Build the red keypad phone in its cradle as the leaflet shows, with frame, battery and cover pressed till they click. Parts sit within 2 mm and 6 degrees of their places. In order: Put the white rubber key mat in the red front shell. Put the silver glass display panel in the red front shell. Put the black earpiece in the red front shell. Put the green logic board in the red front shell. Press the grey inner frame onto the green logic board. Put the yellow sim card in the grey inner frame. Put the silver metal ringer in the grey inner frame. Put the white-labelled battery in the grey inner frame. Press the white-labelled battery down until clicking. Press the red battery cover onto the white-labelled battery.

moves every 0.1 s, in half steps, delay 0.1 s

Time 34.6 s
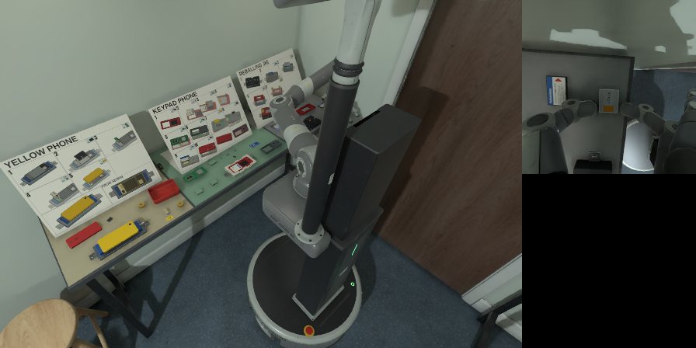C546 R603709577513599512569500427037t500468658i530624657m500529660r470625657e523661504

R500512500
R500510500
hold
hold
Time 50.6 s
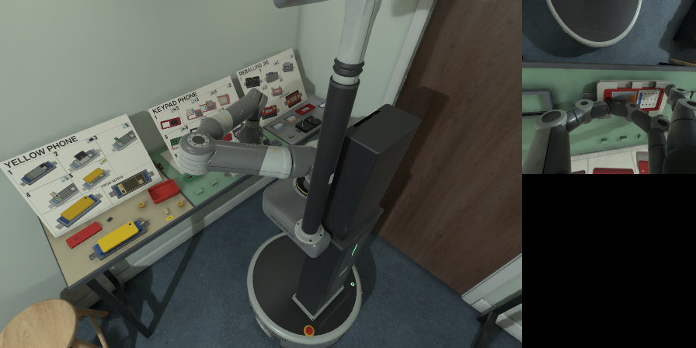C546 R485708478487599489427483434000t500487657i530600674m500510661r470599674e452629397

Rm500502500
hold
Rt500497501
Rt500496502
hold
R500502500t500496502
Rt500495502
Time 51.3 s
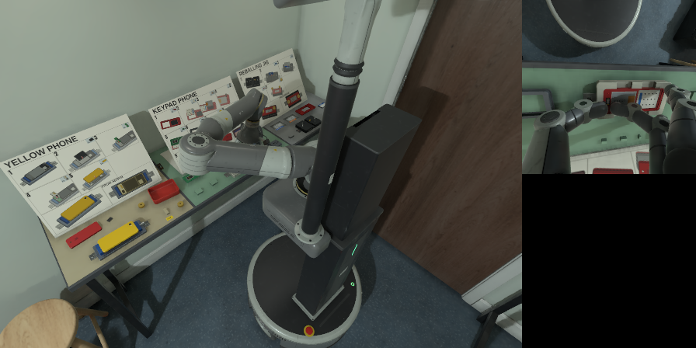C546 R484708478487599489427483434003t500485657i530600674m500512661r470599674e452629396

hold
Rt500495503
R500500500e499506502
R500490500e501502503
R500478500
R500458500t500501501i500507496m500501500r500507496
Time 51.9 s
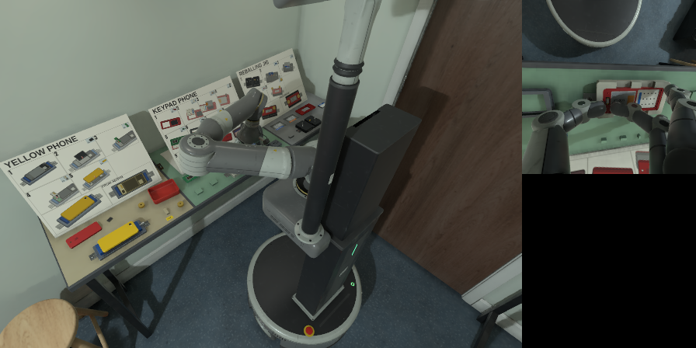C546 R484707478487599488427483434007t500482659i530600674m500512661r470599674e452629396

R500446500t500503499i500515491r500514492
R500464500i500516490r500516490
R500488500t500503499i500514490r500514491
Ri500510492r500512491
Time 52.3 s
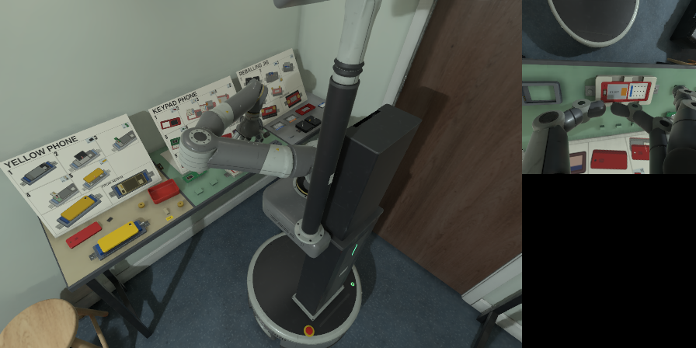C546 R485698477487599489427483434007t500483659i530613666m500513661r470612667e454623395

Rt500501499i500507494
hold
Rt500491508i500503498m500509507r500503497
Rt500468520m500533518
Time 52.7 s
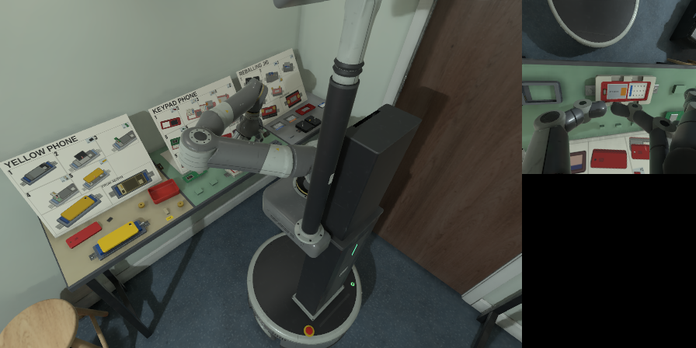C546 R484698478487598488427483434005t500485658i530623658m500513661r470622660e454623395

Rt500443521m500553519
Rt500436510m500560510r500504496
Rt500451499
Rm500526496
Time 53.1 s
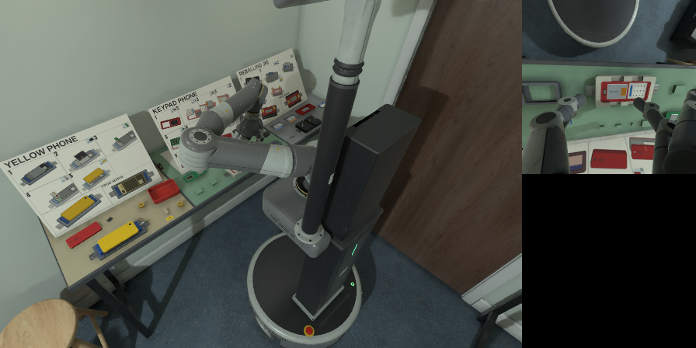C546 R484698478487598488427483434106t500435681i530625657m500565682r470622660e454623395

Rt500488496r500503497
hold
Rt500502499m500497499
R500494500500498500500t500511500m500489500
